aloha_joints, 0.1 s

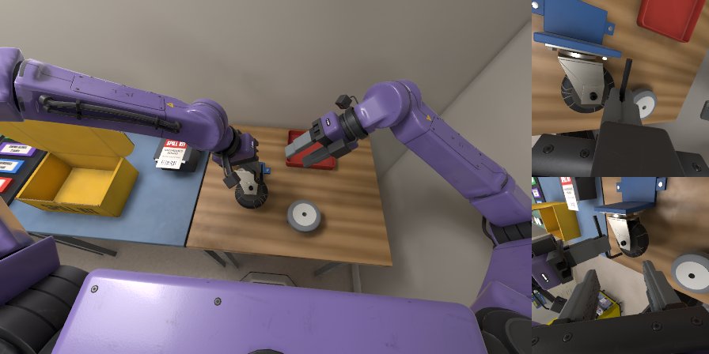R joints 58 49 127 117 79 88 24, 422 -48 232, -12 70 -71, 12 -70 -71, 56. L joints 134 38 43 127 -62 -38 85, 420 62 171, 16 -40 -90, 4 -91 41, 5. Torso joints 819. Base. Head 5 60. Camera 116 6 658, 49 4 -87, 9 -100 0
[2.334, 0.655, 0.749, 2.222, -1.083, -0.670, 1.492, 0.05, 1.012, 0.858, 2.209, 2.036, 1.382, 1.532, 0.417, 0.60, 0.819, 0.000, 0.000, 0.000, 0.087, 1.053]

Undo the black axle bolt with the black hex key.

[2.396, 0.463, 0.732, 2.190, -1.096, -0.768, 1.618, 0.00, 1.014, 0.859, 2.210, 2.037, 1.385, 1.535, 0.417, 0.60, 0.819, 0.000, 0.000, 0.000, 0.087, 1.053]
